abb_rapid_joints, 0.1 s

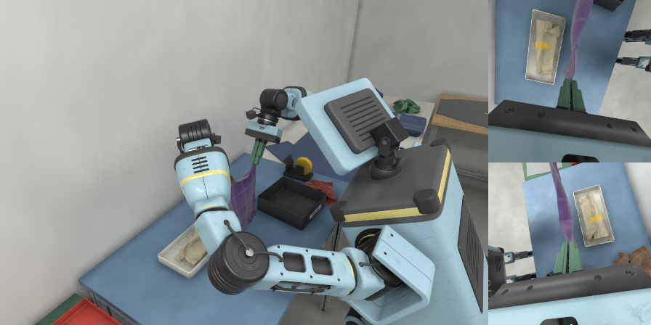R joints 141 17 -78 80 119 -79 -21, 510 45 293, 0 55 -84, 100 0 0, 2. L joints 148 48 -85 85 119 -107 -44, 506 271 292, 0 -24 -97, -100 0 0, 2. Torso joints 362. Base. Camera 37 838 821, 47 -72 -50, -84 -54 -1
T_ROB_R: MoveAbsJ [140.7,17.2,-78.3,80.0,119.3,-79.2,-20.7], vmax, fine, tool0;
T_ROB_R: g_MoveTo 1.9;
T_ROB_L: MoveAbsJ [147.9,48.5,-84.8,85.3,118.6,-106.9,-43.9], vmax, fine, tool0;
T_ROB_L: g_MoveTo 1.6;
Set_torso [362.0];
Set_base [0.0,0.0,0.0];

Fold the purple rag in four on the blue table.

T_ROB_R: g_MoveTo 3.0;
T_ROB_L: g_MoveTo 0.0;
Set_base [0.1,0.2,0.0];
